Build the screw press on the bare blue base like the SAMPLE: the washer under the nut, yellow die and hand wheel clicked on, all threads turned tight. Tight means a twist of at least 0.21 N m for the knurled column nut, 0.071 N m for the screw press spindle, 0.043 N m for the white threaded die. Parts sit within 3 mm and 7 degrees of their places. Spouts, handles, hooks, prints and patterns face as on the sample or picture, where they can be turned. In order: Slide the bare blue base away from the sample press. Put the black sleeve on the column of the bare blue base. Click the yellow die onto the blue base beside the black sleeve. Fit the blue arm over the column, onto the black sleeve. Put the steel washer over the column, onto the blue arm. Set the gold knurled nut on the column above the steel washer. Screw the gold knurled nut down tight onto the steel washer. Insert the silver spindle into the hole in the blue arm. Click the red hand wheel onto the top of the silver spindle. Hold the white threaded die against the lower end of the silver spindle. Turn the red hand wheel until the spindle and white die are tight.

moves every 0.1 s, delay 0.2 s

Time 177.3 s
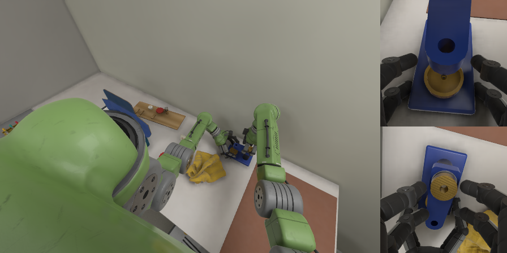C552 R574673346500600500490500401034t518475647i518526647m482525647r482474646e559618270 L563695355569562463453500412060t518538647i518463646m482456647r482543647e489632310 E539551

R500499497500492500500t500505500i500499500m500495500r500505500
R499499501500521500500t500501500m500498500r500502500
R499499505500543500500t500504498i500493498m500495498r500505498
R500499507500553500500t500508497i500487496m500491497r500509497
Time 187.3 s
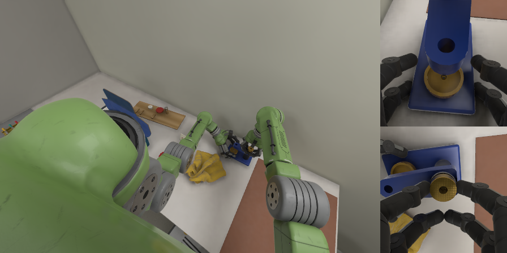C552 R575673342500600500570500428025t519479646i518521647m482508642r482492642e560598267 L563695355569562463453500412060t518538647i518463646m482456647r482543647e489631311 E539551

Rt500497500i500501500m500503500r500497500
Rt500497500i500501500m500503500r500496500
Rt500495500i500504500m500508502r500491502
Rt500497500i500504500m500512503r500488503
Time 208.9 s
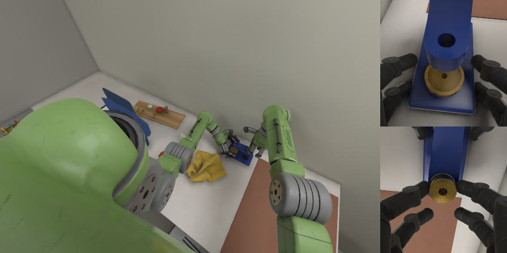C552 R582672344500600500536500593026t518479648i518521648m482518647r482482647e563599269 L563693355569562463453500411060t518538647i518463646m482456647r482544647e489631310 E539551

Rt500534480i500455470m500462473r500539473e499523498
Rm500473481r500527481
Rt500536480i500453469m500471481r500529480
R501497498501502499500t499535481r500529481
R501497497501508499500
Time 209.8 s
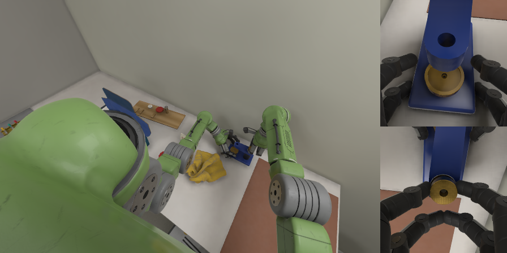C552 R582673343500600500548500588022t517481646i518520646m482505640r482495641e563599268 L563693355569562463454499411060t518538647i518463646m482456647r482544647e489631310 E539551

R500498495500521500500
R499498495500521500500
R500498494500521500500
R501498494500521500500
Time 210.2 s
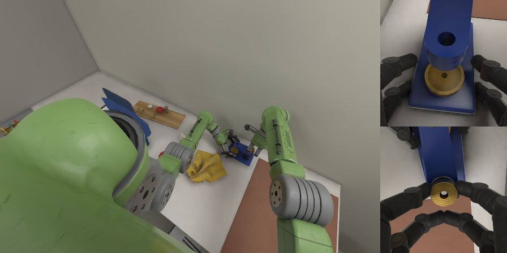C552 R581673342500600500571500571020t517482646i518519646m482505640r482495641e562598267 L563693354569562463453499412060t518538647i518463646m482456647r482544647e490631310 E539551

R501498493500520499500
R503499491499513499500t500529482i500458471m500469479r500531478
Rt498519489i500466477m500471482r500530481
R504499493t498511495i500472482m500477487r500526485
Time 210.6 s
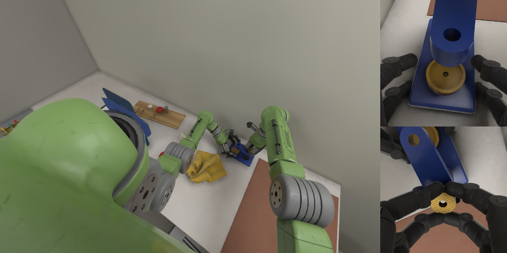C552 R579672342500600501588500548000t520500639i518506642m482503640r482495641e562597266 L564693354570562463453500412060t518538647i518463646m482457647r482545647e490631309 E539551

Rt498506498i500478488m500484492r500520490
R500499497500500500500t498501501i500484492m500490496r500514494
Rt497503500i500482491m500489495r500516493
Rt497504499i500481490
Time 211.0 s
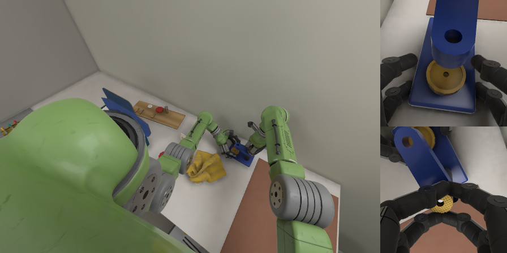C552 R579672342500600501588500547000t521500640i518508644m482502641r482494643e562597267 L563693354570562463453501412060t518538647i518463646m482457647r482545647e489631309 E539551

Ri500480490m500487494r500518492
Rt497505498i500479489m500486493
R500499498500500500500t497506498r500519491
Ri500478489r500519490
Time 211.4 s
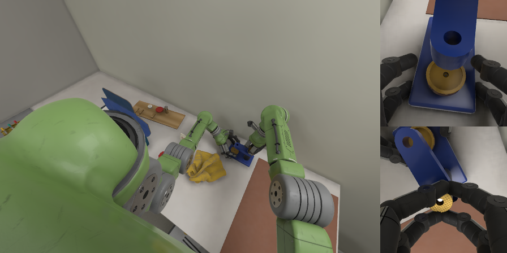C552 R579671343499600501588500547000t521500641i518509645m482503643r482493644e562597267 L563693354569562463453500412060t518538647i518463646m482457647r482545647e489631310 E539551

Rt497505497i500479489
Rr500518490
R500499498500500500500m500486492
Rt498504497i500480489
Rm500489493r500516491
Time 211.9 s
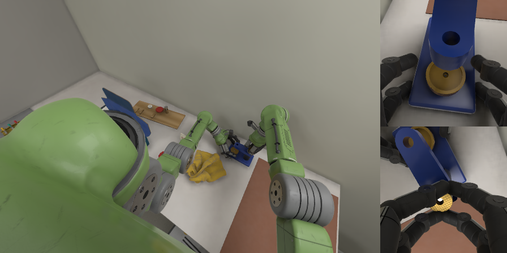C552 R579671343499600501588500548000t521500641i518509646m482502642r482494644e562597268 L563693354569562463453500412060t518538647i518463646m482457647r482544647e489631310 E539551

Rt498503497i500481489m500490493r500515491
Ri500482489m500491493r500514490
R501501494t498498499i500489493m500498497r500506495
R502503490499501499500t498484503i500506500m500514503r500490501
R502503489t498473505i500522503m500528506r500475504
R502503491498501500500t498471505i500524503m500528505r500473504
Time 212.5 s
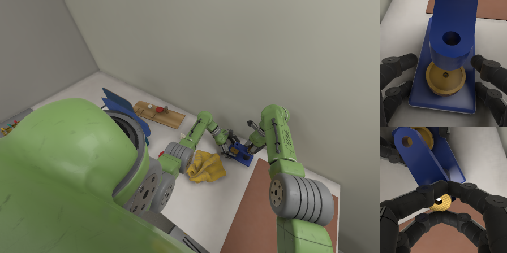C552 R579671343499600502588500548000t521497640i518507645m482504640r482494643e562597267 L563693354569562463453500412060t518538647i518463646m482457647r482545647e489631310 E539551

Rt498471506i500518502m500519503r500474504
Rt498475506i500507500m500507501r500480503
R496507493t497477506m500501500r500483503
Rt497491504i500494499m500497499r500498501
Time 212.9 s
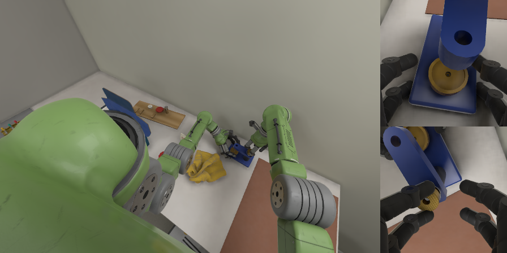C552 R581670343500600501589499546033t521480642i518530647m482531646r482477645e562596267 L562693355569562463452501412060t518538647i518463646m482458647r482546647e489631310 E539551

Rt498514497i500479493m500481494r500522494 Lm500534489
Rt498530489i500462483m500465485r500541483 Lm500528491
Rt498535484i500458475m500458478r500545475 Lm500526493
Rt498522490i500477488m500474488r500529485 Li500502500m500524494
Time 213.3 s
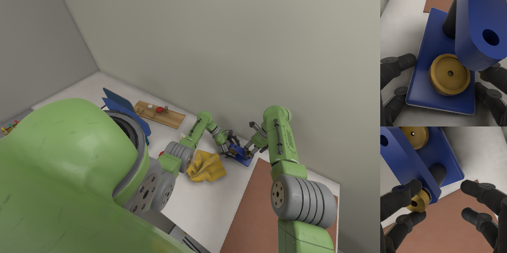C552 R581671342499600500588501547027t521475645i518518644m482521643r482478644e563597268 L562694355569562462453498412061t518538647i518461646m482471644r482544647e490630312 E539551

Rt498506499i500499502m500492500r500506500 Li500503500m500522495
Rt498499502i500507506m500501504r500498504 Li500504500m500520496
Rt498494503i500514507m500507505r500491505 Lm500519497
Rt498492503i500516507m500510505r500490505 Lm500517498
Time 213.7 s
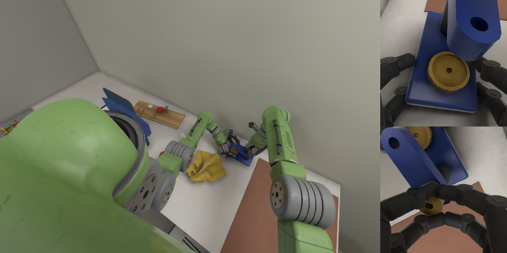C552 R580671341500600500588500547000t520489642i518500637m482506639r482495639e562597267 L563694355569562462453498412062t518538647i518460647m482472644r482543647e490630311 E539551

Rt499499501i500503501m500499500r500499501 Li500505500m500516498
Rt498511495i500482490m500481490r500515493 Lm500515499
Rt498514493i500476486m500476486r500519490 Li500506500m500513499
Rt498504498i500491496m500491496r500507498 Lm500512500
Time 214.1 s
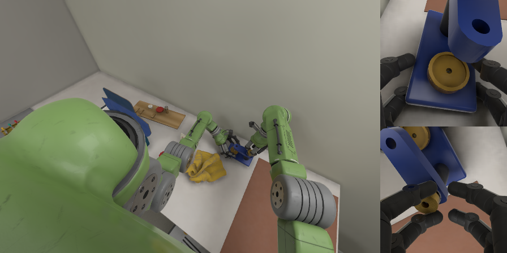C552 R581671342500600500589500546008t520487643i518511642m482511643r482492640e562597267 L562694355569562462453498412062t518538647i518460647m482470645r482543647e490631311 E539551

Rt499499500i500502502m500497499r500501501 Li500507500m500512500
R500499498t499496502i500506504m500501501r500497503 Lm500510500
R500494498t499489504i500515506m500511504r500487506 Li500508499m500510500
R500490498t499483504i500523506m500520505r500479506 Li500509499m500509500
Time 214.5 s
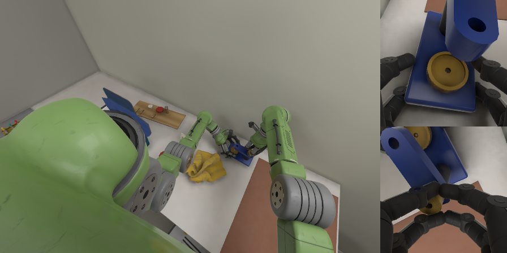C552 R581671342500600500589500546000t520490641i518503639m482507641r482495639e563597267 L563693355569562462453499412063t518538647i518459647m482468646r482542647e490631311 E539551

R500487498t499483504i500521505m500520505r500479506 Lt500502500i500507499m500506500r500460489
R499485498t499485503r500480504 Lt500507500i500501500m500498501r500464491
R498486497t498489502m500506501r500484502 Lt500512500i500493500m500491501r500470494
R499491498t499496500r500495500 Lt500515500i500488500m500484501r500477497
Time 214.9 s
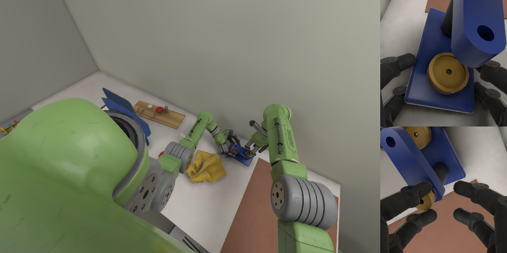C552 R580667341500600500589500546034t519475646i518525646m482525646r482477646e562595266 L562693355569562463453500412063t518539647i518460647m482466647r482542647e489631310 E539551

Rt500502500r500501500 Li500488500m500484501r500481498
R501499500r500504500 Li500490500m500488500r500486499
Li500496499m500495499r500492499
Rr500502500 Lr500497500
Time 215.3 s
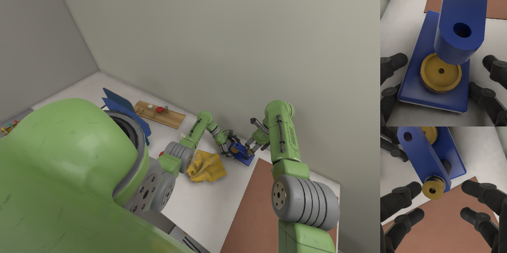C552 R580664341500600500589500546043t518469647i518528647m482528647r482469647e562595266 L563693355569562463453500412091t518554647i518447647m482444647r482535647e490631311 E539551

Lr500502500
Lm500502500r500506500
Lm500503500r500509500
Lm500504500r500513500
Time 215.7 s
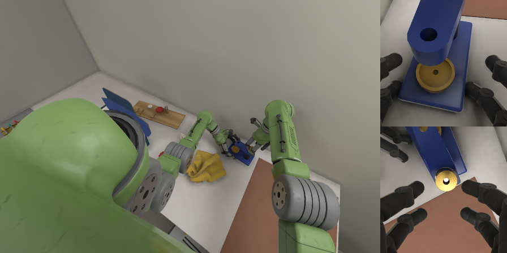C552 R580664341500600500589500546041t518471647i518528647m482528647r482471647e562595266 L563693355569562463453500412094t518555647i518445646m482441646r482535647e489631310 E539551

Lr500515500
Lm500504500r500512499
Lm500504500r500508499
Lm500504501
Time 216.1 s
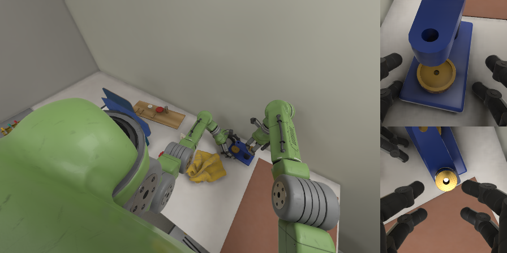C552 R580664341500600500589500546041t518471647i518528647m482528647r482471647e562595266 L563693355569562464453500412094t518555647i518445646m482443646r482549647e489631310 E539551

Lm500505501
hold
hold
hold
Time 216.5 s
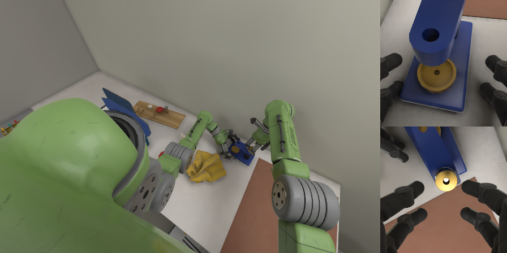C552 R580664341500600500589500546041t518471647i518528647m482528647r482471647e562595266 L563693355569562464453500412094t518555647i518445646m482444646r482555646e489631310 E539551

Lm500505500
hold
hold
Lt500496499i500506500m500502500r500495500
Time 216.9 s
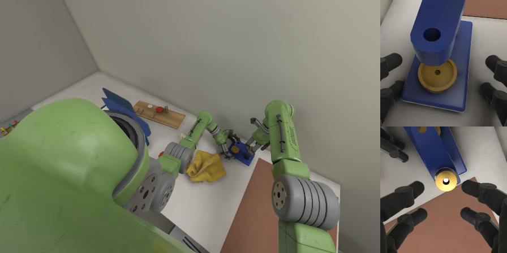C552 R580664341500600500589500546041t518471647i518528647m482528647r482471647e562595266 L563693355569562464453500412094t518555647i518445646m482445646r482555646e489631310 E539551

Lt500490499i500511500m500500501r500489500
Lt500489499i500513500r500487500
Lt500491500i500512500r500488500
L500499499t500495501i500506501m500500499r500495501
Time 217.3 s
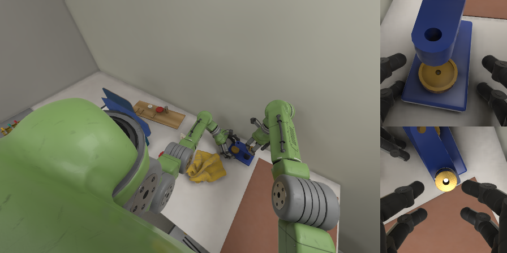C552 R580664341500600500589500546041t518471647i518528647m482528647r482471647e562595266 L563693355569562464453500412077t518547646i518454646m482444647r482546646e489631310 E539551

Lt500496501i500505501m500499500r500495501
Lt500496500i500502500r500497500
Lt500498500i500511499m500513501r500488499
Lt500485497i500528493m500535497r500471493
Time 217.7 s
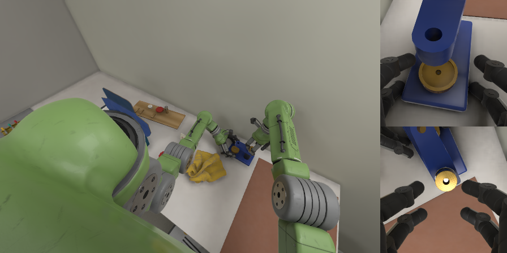C552 R580664341500600500589500546041t518471647i518528647m482528647r482471647e562595266 L563693355569562463453500412063t518540647i518461647m482443647r482539647e489631310 E539551

Lt500471492i500546482m500553488r500453482
Lt500469490i500543479m500558483r500448476
Lt500512503i500476506m500516500r500502500
Li500462513m500519499
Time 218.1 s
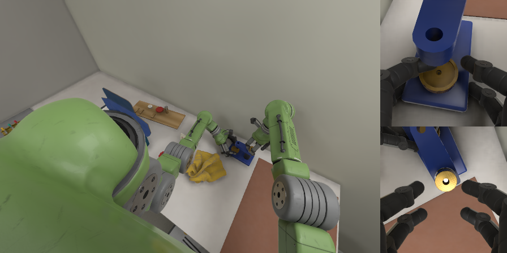C552 R580664341500600500589500546041t518471647i518528647m482528647r482471647e562595266 L563693355569562463453500412000t518514640i518502633m482448647r482536646e489631310 E539551

Li500462512m500521499r500502500
R500499497 Lt500508501m500523498
Lm500523498
Lm500523498r500494500
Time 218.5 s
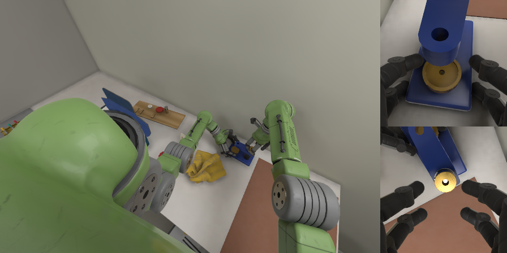C552 R580664341500600500589500546041t518471647i518528647m482528647r482471647e562595265 L563693355569562463453500412057t518537647i518465647m482453647r482543647e489631310 E539551

Lm500523498r500491500
Lm500523497r500489499
Lm500523497r500487499
Lm500524497r500485499
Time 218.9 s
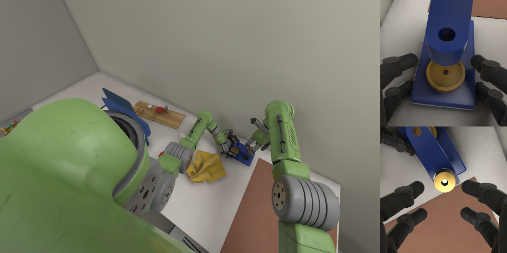C552 R580664341500600500589500546041t518471647i518528647m482528647r482471647e562595265 L563693355569562464454500411059t518538647i518463647m482457647r482546647e489631310 E539551

Lm500524496r500483499
Lm500525496r500481498
Lr500480498
Lm500526496r500478498
Lm500527495r500476497
Lr500475497
Lm500528495r500473496
Lr500472496
R500501500t500506500i500496500m500495500r500505500 Lm500529494r500470495
R498506504i500495500r500506500 Lm500530494r500469495
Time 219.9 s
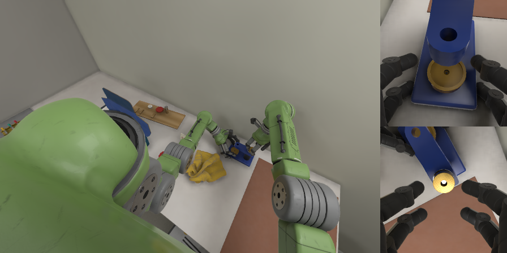C552 R580664341500600500589500546041t518471647i518528647m482528647r482471647e562595266 L563693355569562464454500411059t518538647i518463647m482458647r482546647e489631310 E539551

R496510506t500506500i500495500m500495500r500506500 Lr500468494
R496512505t500505500i500495500m500495500r500506500 Lm500531493r500466493
R498513503t500504499i500496499m500496499r500505499 Lm500532493r500465493
R500512500t500513495i500483494m500483494r500517494 Lm500533493r500463492
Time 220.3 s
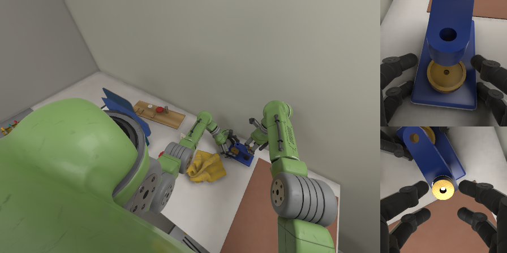C552 R579668343500600499589501547030t518477647i518524647m482524647r482477647e562595269 L563693355569562464454500411059t518538647i518463647m482458647r482546647e489631310 E539551

R500509499t500501500i500499500m500499500r500502500 Lm500534493r500462492
R500504498i500502501m500502501r500497501 Lm500534492r500461491
R500501498t500494502r500493503 Lm500535492r500460491
Lm500536491r500459490
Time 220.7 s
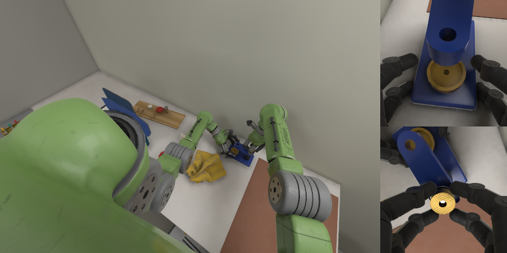C552 R579672344500600500589500546015t518484645i518515644m482515645r482485645e562597269 L563693355569562464454500411059t518538647i518463647m482458647r482546647e489631310 E539551

Lr500458489
Rt500505500i500497500m500496500r500505499 Lm500537491r500457489
Rt500504500r500506499 Lm500538490r500456489
R500499497t500504500i500496500m500496500 Lr500455489
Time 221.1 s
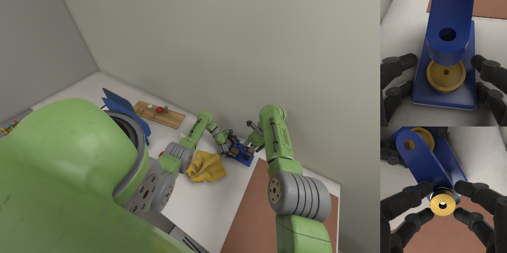C552 R579673344500600500589500546023t518481646i518520646m482519646r482480647e562597269 L563693355569562464453500411059t518538647i518463647m482458647r482545647e489631310 E539551

Rt500505500i500496500m500496500r500505500 Lm500539489r500455488
Ri500496500m500496500r500504500 Lm500540489
Rt500504500i500496500m500496500r500504500 Lr500455488
Rt500499500i500496500m500496500r500505500 Lm500541489
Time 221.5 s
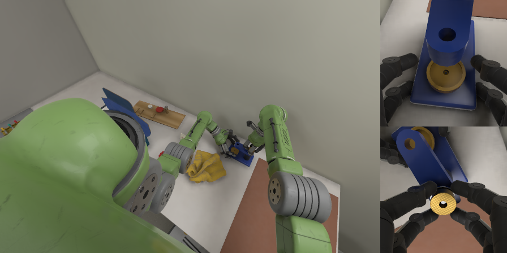C552 R579673344500600500589500546012t518487647i518515646m482514646r482487646e562597269 L563693355569562464453500412059t518538647i518463647m482458647r482545647e489631310 E539551

Rt500499500i500496500m500496500r500499500 Lm500541488
Ri500496500m500501500r500499500 Lm500542488
Rt500511496i500487494m500486494r500515493
Rt500523488i500471483m500470482r500533481
R499499498500502500500t500525486i500468480m500467479r500535478
